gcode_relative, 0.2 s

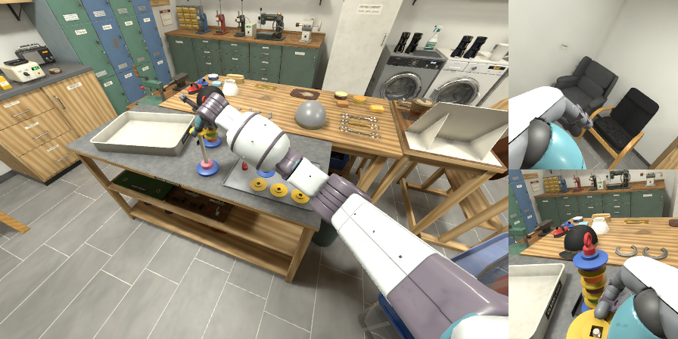R 861 207 238, 17 58 -80, 95 -31 -2, 17, tips 25 31 134, 25 83 136, 9 55 82. L 498 492 619, 70 49 -52, 57 -82 0, 119, tips 21 13 152, 30 -130 154, 6 -130 154. Base. Head -2 45. Camera 159 -3 687, 71 -3 -70, -4 -100 0

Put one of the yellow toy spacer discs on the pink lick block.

T1 G91 G1 X0.1 Y0.2 Z-19.2 A0.0 B0.0 C0.0 S13.5
